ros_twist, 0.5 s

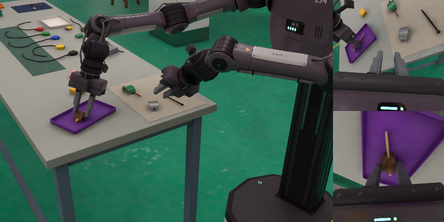R 669 -462 24, 35 -2 -93, -46 87 -19, 33. L 505 -256 109, 4 -77 -64, -73 42 -54, 24. Camera 1278 529 655, -62 -61 -49, -71 71 1

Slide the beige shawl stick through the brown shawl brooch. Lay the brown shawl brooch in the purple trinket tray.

right_twist: {linear: {x: 0.001, y: -0.001, z: -0.002}, angular: {x: 0.01, y: 0.01, z: 0.00}}
right_gripper: {position: 0.043}
left_twist: {linear: {x: 0.000, y: 0.000, z: 0.000}, angular: {x: 0.00, y: 0.00, z: 0.00}}
left_gripper: {position: 0.024}
